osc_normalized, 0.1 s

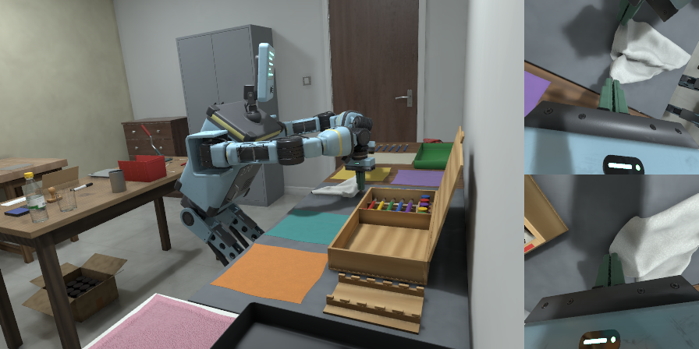R 620 3 41, 3 -1 -100, -97 23 -3, 2. L 591 145 82, 4 -47 -88, -97 -23 7, 2. Base. Camera 928 -1428 495, -46 85 -25, 89 45 -9

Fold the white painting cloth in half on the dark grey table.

[-0.014, -0.031, 0.059, -0.001, -0.013, -0.006, 1.00, -0.005, -0.010, 0.049, 0.033, -0.019, 0.006, 1.00, 0.000, 0.000, 0.000]
